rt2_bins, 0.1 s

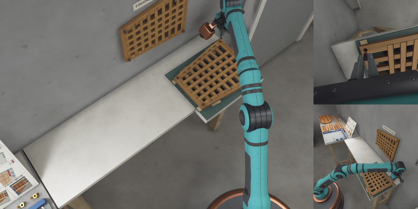R 818 -581 90, 0 0 -100, -99 13 0, 11. Camera 268 433 1419, 33 -32 -89, -70 -71 -1

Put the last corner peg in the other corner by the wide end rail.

0 128 128 121 128 128 128 255
